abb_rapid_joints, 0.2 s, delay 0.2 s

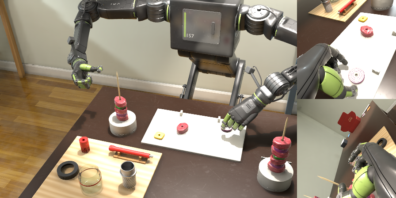R joints 80 81 -100 100 -141 -33 -41, 510 -284 212, 18 98 13, 98 -17 -6, 34, tips 16 13 109, 15 81 110, 7 43 74, -10 40 66, -21 39 60. L joints 70 73 -81 113 99 -44 7, 422 210 49, -20 -32 -93, -84 54 0, 34, tips 15 -13 124, 15 -80 125, 7 -43 74, -10 -40 66, -21 -39 60. Torso joints 287. Base. Camera 1466 360 917, -74 -34 -59, -38 92 -5
T_ROB_R: MoveAbsJ [79.9,81.0,-100.4,100.0,-140.8,-32.5,-40.6], vmax, fine, tool0;
T_ROB_R: g_MoveTo 33.8;
T_ROB_R: Set_thumb [15.7,13.3,109.0];
T_ROB_R: Set_index [15.4,80.6,110.3];
T_ROB_R: Set_middle [6.7,43.5,74.3];
T_ROB_R: Set_ring [-9.5,40.1,65.7];
T_ROB_R: Set_little [-21.5,38.7,59.6];
T_ROB_L: MoveAbsJ [70.4,72.6,-80.9,113.5,98.7,-43.9,7.2], vmax, fine, tool0;
T_ROB_L: g_MoveTo 33.6;
T_ROB_L: Set_thumb [14.6,-13.1,124.3];
T_ROB_L: Set_index [15.1,-80.0,125.4];
T_ROB_L: Set_middle [6.7,-43.3,73.6];
T_ROB_L: Set_ring [-9.7,-40.0,65.8];
T_ROB_L: Set_little [-21.0,-39.1,59.6];
Set_torso [286.7];
Set_base [0.0,0.0,0.0];

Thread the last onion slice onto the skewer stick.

T_ROB_R: g_MoveTo 33.7;
T_ROB_R: Set_thumb [15.7,13.8,109.6];
T_ROB_R: Set_index [15.9,80.3,110.3];
T_ROB_R: Set_middle [6.7,43.5,73.6];
T_ROB_R: Set_ring [-9.7,40.3,65.1];
T_ROB_R: Set_little [-21.1,38.8,59.0];
T_ROB_L: MoveAbsJ [70.0,72.7,-81.0,113.2,98.9,-43.8,6.6], vmax, fine, tool0;
T_ROB_L: g_MoveTo 33.9;
T_ROB_L: Set_thumb [14.3,-13.2,124.3];
T_ROB_L: Set_index [14.9,-80.4,125.4];
T_ROB_L: Set_middle [6.7,-43.3,73.7];
T_ROB_L: Set_ring [-9.7,-39.9,65.8];
T_ROB_L: Set_little [-21.0,-39.2,59.1];
Set_base [0.0,0.1,0.0];
